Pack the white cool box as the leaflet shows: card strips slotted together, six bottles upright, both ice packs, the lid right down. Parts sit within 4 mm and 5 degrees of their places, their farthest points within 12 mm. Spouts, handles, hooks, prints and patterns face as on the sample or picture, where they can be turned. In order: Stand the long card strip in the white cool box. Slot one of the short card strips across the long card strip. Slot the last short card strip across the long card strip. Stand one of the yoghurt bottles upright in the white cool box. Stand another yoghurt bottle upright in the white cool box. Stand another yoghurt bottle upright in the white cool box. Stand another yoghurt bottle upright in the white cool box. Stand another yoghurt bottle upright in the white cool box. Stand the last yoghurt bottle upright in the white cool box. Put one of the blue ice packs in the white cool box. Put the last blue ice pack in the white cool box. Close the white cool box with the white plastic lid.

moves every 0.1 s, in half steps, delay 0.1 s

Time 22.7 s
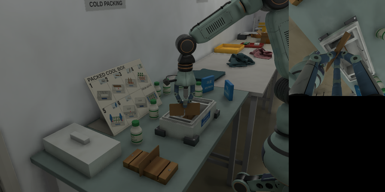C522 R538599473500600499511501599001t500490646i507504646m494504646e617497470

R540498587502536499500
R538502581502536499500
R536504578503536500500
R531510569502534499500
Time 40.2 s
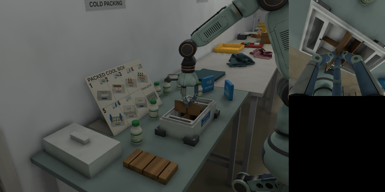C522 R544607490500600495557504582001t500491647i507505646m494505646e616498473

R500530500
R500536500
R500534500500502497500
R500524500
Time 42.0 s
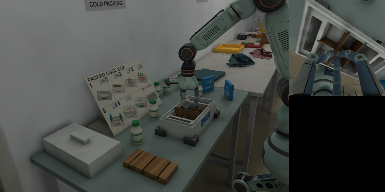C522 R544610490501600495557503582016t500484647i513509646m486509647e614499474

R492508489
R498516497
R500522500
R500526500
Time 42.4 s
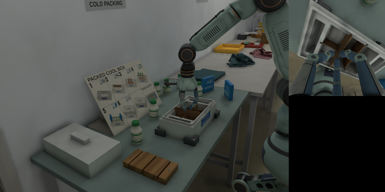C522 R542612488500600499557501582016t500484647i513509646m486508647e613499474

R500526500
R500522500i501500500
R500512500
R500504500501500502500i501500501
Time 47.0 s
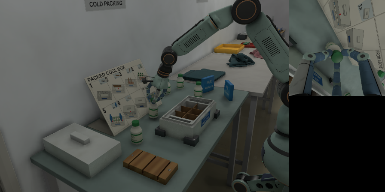C522 R506610517469593521511482598028t500478646i519511646m481511646e599507480

R542412496499500498500t500512495i485492493m515492492
R565420494t500513495m516491492
R588436492
R602458489500500497500
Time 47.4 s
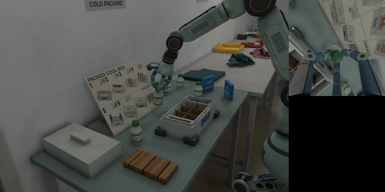C522 R514594517469593520511482598027t500478646i519511646m481511646e610501477

R609474489499500496500i485491493
R609484489
R606494491
R591502492498500497500
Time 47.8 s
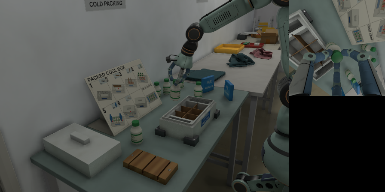C522 R537587515470593520511482598027t500479646i519511646m481511646e630494469

R561512495
R528518497
R509514498
R503506500
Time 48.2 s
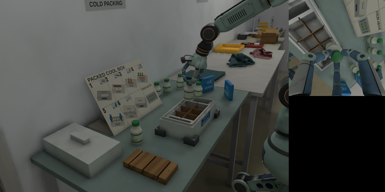C522 R551589513470594519511483598027t500479646i519510646m481511646e639492464

hold
hold
R498508501499500498500
R497518502495502496500
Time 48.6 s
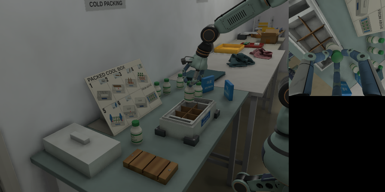C522 R551590514471594519511483598027t500479646i519510646m481511646e639492465

R497528502
R498534501497500500500
R500542497
R500548500
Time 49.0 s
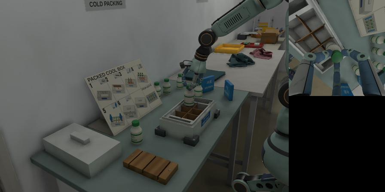C522 R550596514473595517511486598027t500479646i519510646m481511646e634493467

R500552500
R500546500
R502538499
R500522500
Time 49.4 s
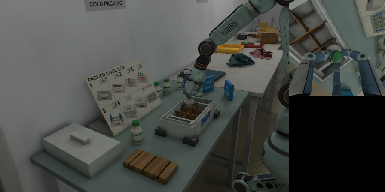C522 R550608514473595517511486598027t500479646i519510646m481511646e628494471

R500510500
R502502499
hold
hold
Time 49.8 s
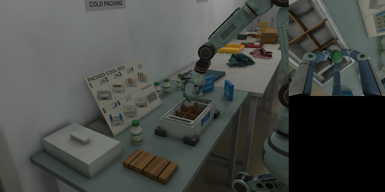C522 R550610514472595517511486598027t500479646i519510646m481511646e627495471

R500502500t500510496i489494495m511492494
Rt500503499i496498499m504497499
R500500500t500499500i501500500m499501500
R500498500t500497500i502501500m497502500
R500490500t500495500i504502500m496502500
R498478497t500493500i506504500m494503500
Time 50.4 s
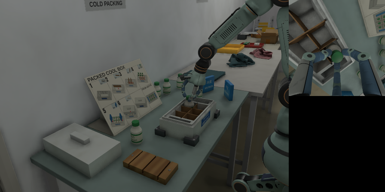C522 R550609514473595517511486598034t500475647i522512646m478513646e627494471

R486462488500494500500t500495500i504503500m496502500
R471456477500490500500
R447464462501486502500
R426480448501482502500
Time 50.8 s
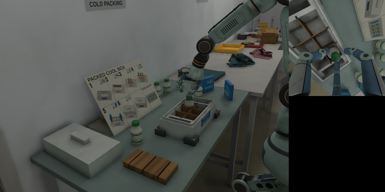C522 R544601509471594515504485599043t500470647i526515646m474515646e629494469

R416492437501482502500
R415498436501482502500
R416498437500482503500
R416500437500482503500
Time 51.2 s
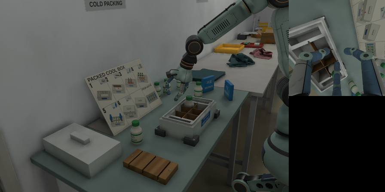C522 R528599496469594513492484598043t500470647i526515646m474515646e622496471

R419502438500482503500
R418502436500482503500
R415500436501482504500
R416502437501482504500
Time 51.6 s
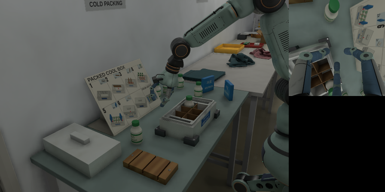C522 R508600480466594509478483596043t500470647i526515646m474515646e607501471

R418504439500482503500
R418508439500482503500
R426512443501484504500
R436518450501484504500
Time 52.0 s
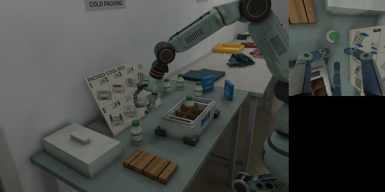C522 R492601468464593505467483593043t500470647i526515646m474515646e596506469

R460520470501488502500
R479520485
R493512498498498501500
R500504500498498501500
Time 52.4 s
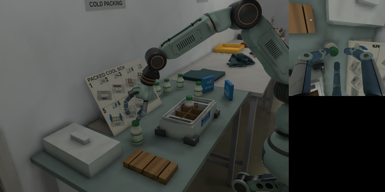C522 R484605462463593503461482590043t500470647i526515646m474515646e588512466

hold
hold
R500508500t500501500i499500500
R500518500t500505499i495497499m505497499
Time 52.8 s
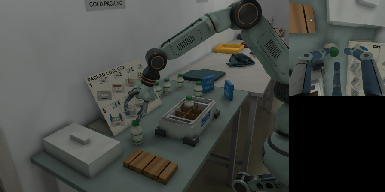C522 R484605462463593502461482590043t500470647i526515646m474515646e588512466

R500532500501500502500t500501500i499500500m500499500
R500538500t500505498i494496498m506496498
R497532500t500499501i501500501m499500501
R500524500t500499501m499501501
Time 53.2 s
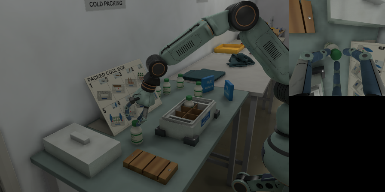C522 R484612462462593503461481590035t500474646i522513646m478513645e586513466

R500514500
Ri501501500
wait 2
R500498500t500506500i495497500m504497500
Ri496498500
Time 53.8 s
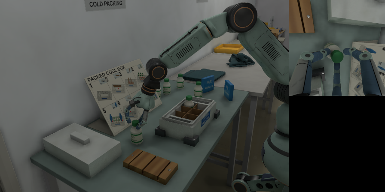C522 R484615462462593503461481590039t500472647i524514647m476514647e585515466

R500496500t500506500i496497500m505497500
Rt500501500i499500500m505498500
R500496500t500504498i496498498m504498498
Rt500509496i490494495m509495495
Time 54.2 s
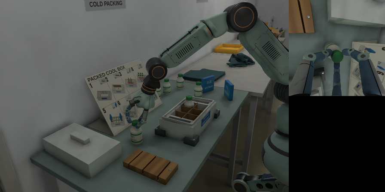C522 R484614462462593503461481590031t500477648i521512647m480512647e585514466

Rt500511495i487492494m512493494
R500496500
R500490500i489494495
R503480500500502500500
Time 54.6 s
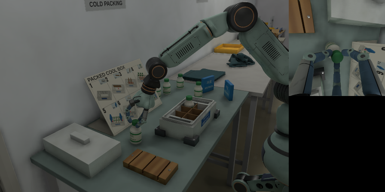C522 R484613462462593503461481590028t500478646i519511646m481511646e585514466

R505456504499506498500
R507430510499510498500t500510496i489493495m512493494
R518418524500514500500t500512495i487492494m514492493
R533422541500516500500t500513495i486491493m516491492
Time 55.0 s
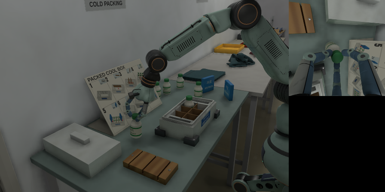C522 R485604463463593504465482592028t500478646i519511646m480511646e589511466

R546438558499516498500i485491493m516490492
R555458571500516497500
R560476575500516497500t500513494
R565484574499516498500
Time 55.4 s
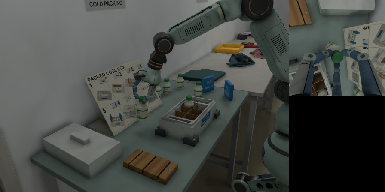C522 R494591475464593508476482595027t500479647i519511646m481511646e600504469

R573488568499516498500
R580490558500516497500
R590490548500518497500
R593490538500518497500
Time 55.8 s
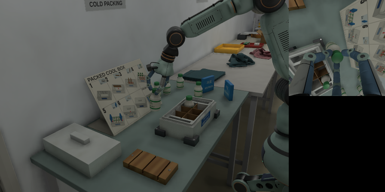C522 R510588491466593511487483598027t500479646i519511646m481511646e613499472

R597490530500518497500
R598494525500520497500
R590500521499520498500
R575510517498518497500
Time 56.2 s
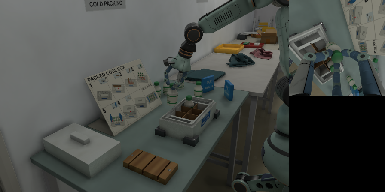C522 R531586498469594516501484599027t500479646i519511646m481511646e629494469

R547518510499512496500
R521518505500506497500
R504512502
R500504500500502500500
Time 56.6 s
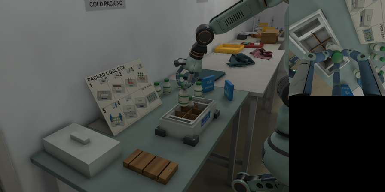C522 R542590501472594518510484598027t500479646i519511646m481511646e636493468

hold
hold
R500508500500500497500
R500520500501500494500
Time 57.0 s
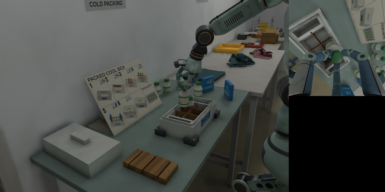C522 R542590501472594518511484598027t500479646i519511646m481511646e635493468

R499528498
R499534498500500497500
R500544500
R500550500
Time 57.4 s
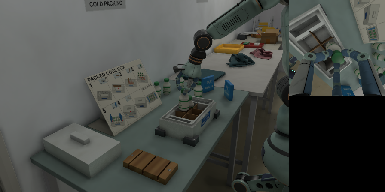C522 R542596501475595519510484598027t500479646i519511646m481511646e631493469

R500552500
R500546500i486491493m516490491
R502536499
R500524500
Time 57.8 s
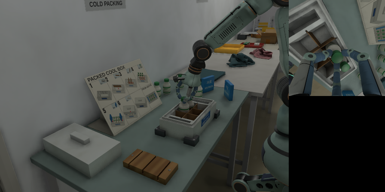C522 R542607501475595519510483598027t500479646i519511646m481511646e625495471

R500512500
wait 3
Rt500507497i493495497m508495496
R500500500t500499500i499500500m501500500
Rt500498500i502501500m498501500
R500498500t500496500i503502500m497502500
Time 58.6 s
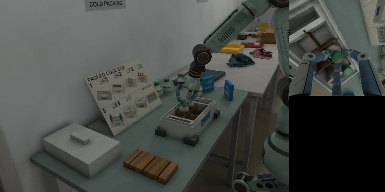C522 R542610501475595519510483598030t500477647i520512646m480512646e623495471

R502488499t500493500i505503500m495503500
R502478503i505503500m495503500
R509464518500502500500i503502500m497502500
R517454537501504502500
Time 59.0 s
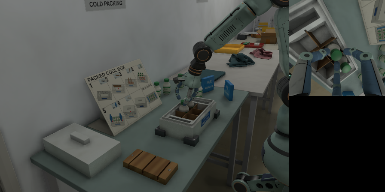C522 R542607502475595519510483598042t500471647i525515646m475515646e625495471

R529464563501508502500
R539480583501510502500
R542492593501508502500
R543496595503508500500
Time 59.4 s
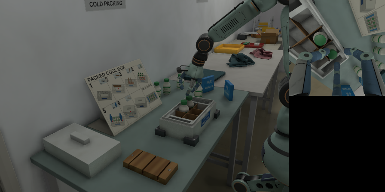C522 R549600516474594520516484597043t500470647i525515646m474515646e630494469

R545498598503510500500
R547500597503510500500
R546500595503508500500
R544500597503508500500
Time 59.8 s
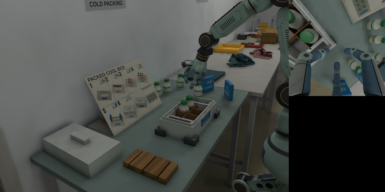C522 R558600538475594523522483596043t500470647i525515646m474515646e628494471

R544502597503510500500
R545504598501510502500
R544504597502510503500
R546506595504510502500
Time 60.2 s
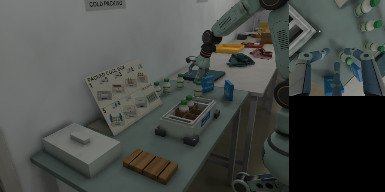C522 R569600562474593525530483594043t500470647i525515646m474515646e623497480

R543512588503508500500
R534516577503508500500
R521520549503506500500
R510520520
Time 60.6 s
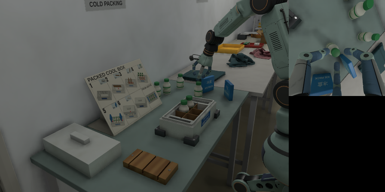C522 R576603577475593527535482592043t500470647i525515646m474515646e621500489

R505514506
hold
R499500498500502500500
hold
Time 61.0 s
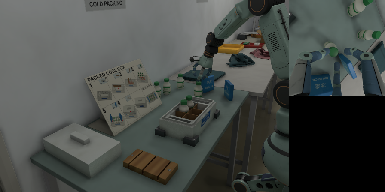C522 R577605579475593528535482592043t500470647i525515646m474515646e620501491

hold
R500508500
R500518500t500504499i496497499m504497499
R500530500t500502500i499499500m501499500
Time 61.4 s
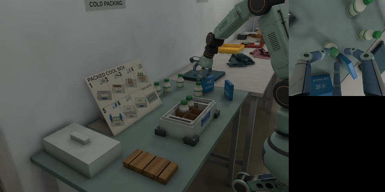C522 R577606579475593528536482591043t500470647i525515646m475515646e620502492

R500538500t500505499i495497499m505497499
R500534500t500499501i501500501m499501501
R500524500m499501501
Rt500498501i502501501
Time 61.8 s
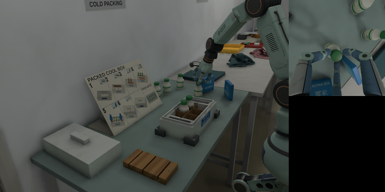C522 R577613579475593528536482591037t500473646i523513646m477513646e619503495

R500502500
R500500500
hold
Rt500506500i495498500m505497500
R500498500
Rt500506500i495497500m505497500
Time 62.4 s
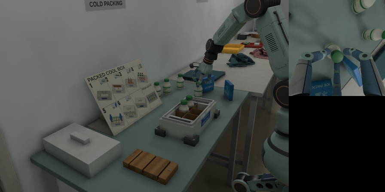C522 R577614579475593528536482591035t500475647i522513647m478513647e618504495

R500498500i500499500m505497500
R500498500t500504498i495497498m504497498
R500496500t500509496i489493495m510494495
Rt500511495i486492493m512493493
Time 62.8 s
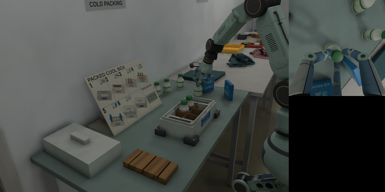C522 R577614579475593528536482591031t500477647i521512647m481511648e618504495

R500496500i488493494
R500494500
R500488500m511494495
R499478498
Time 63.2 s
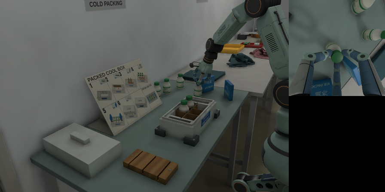C522 R577613579475593528536482591028t500478647i519511646m481511646e618503495

R492452489500496500500
R482430476499494498500t500511495i488493494m513493493
R465426456499494498500t500513495i486492494m515492493
R448436439499492498500t500514494i485491493m516491492
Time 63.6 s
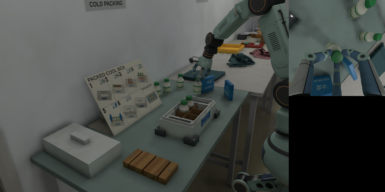C522 R575603576475593528534482592028t500478647i519511646m481511646e620501489

R438450429500492500500
R433462423500494500500i485490492
R435470419497494500500
R434474414497494500500
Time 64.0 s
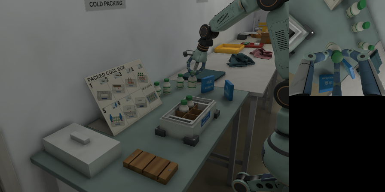C522 R561591559475593526529481594027t500479647i519512646m481511646e624496477

R437476412497492500500
R442476408497492500500
R448476406498494501500
R454476405498494501500
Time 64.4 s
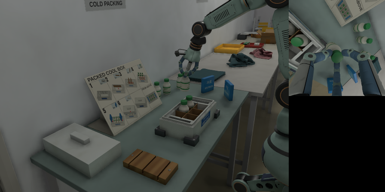C522 R549587541474594524524482595027t500479647i519511646m481511646e626495473

R462476401497492500500
R465476399497492500500
R471478397497494500500
R474482395497494500500
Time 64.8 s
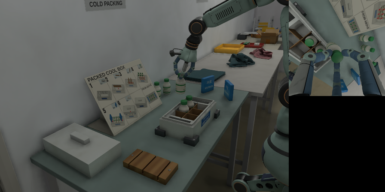C522 R540582520474594522519483597027t500479647i519511646m481511646e631494469

R476490393497492500500
R478504397497492500500
R483530416497492500500
R485550436497492500500
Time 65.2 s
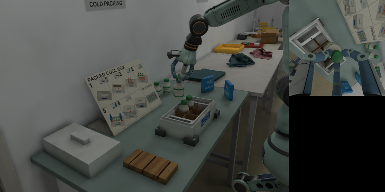C522 R535580497473594520515483597027t500479647i519511646m481511646e634493468

R491550464497494500500
R498536487
R502518499
R501504502
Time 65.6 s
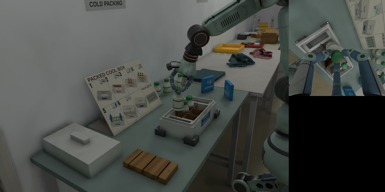C522 R533589488473594518511484598027t500479647i519511646m481511646e630494469

hold
hold
R498508501499498498500i486490493
R498520501498498497500
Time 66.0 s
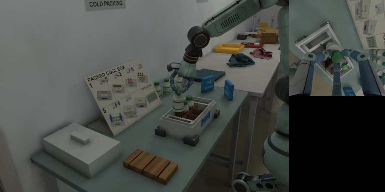C522 R533590488473595518511484598027t500479647i519511646m481511646e629494469

R498528501496500498500
R500534500
R500544500
R500550500
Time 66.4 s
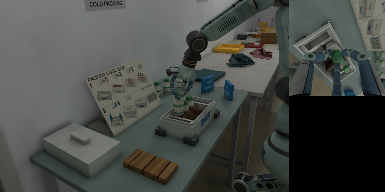C522 R533596488474595516510486599027t500478647i519511646m481511646e626495470

R500552500
R500548500
R500538500
R500524500
